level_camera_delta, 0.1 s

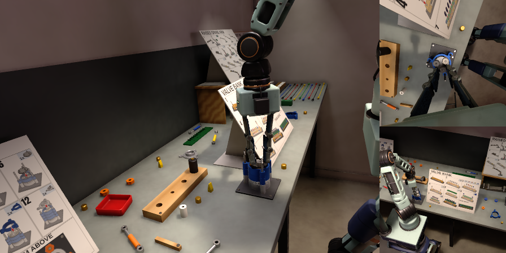R 152 303 610, 0 100 0, 100 0 -1, 25. Base. Camera 411, -4 31 95, 99 12 0

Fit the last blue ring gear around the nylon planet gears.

R502470503500499500500 B500500500
